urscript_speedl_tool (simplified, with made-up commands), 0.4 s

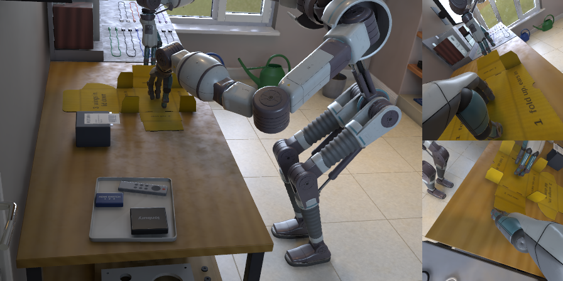R -196 810 2275, -1 84 55, 2 55 -84, 35, tips 72 128 91, 38 178 119, 6 190 125. L -121 850 1866, -1 100 0, 47 0 -88, 60, tips 21 -18 153, 30 -98 155, 6 -99 155. Base. Camera 1633, 4 48 88, 100 -9 0

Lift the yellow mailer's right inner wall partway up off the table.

right: speedl(in_tool([0.001, -0.024, -0.044, 0.00, 0.00, 0.00]), a=5)
right: rq_move(178)
right: set_thumb([0.000, 0.000, 0.000])
right: set_index([0.000, -0.003, 0.000])
right: set_middle([0.000, -0.001, 0.003])
left: speedl(in_tool([0.000, 0.000, 0.000, 0.00, 0.00, 0.00]), a=5)
left: rq_move(128)
left: set_thumb([0.000, 0.000, 0.000])
left: set_index([0.000, 0.000, 0.000])
left: set_middle([0.000, 0.000, 0.000])
set_base([0.000, 0.000, 0.000])
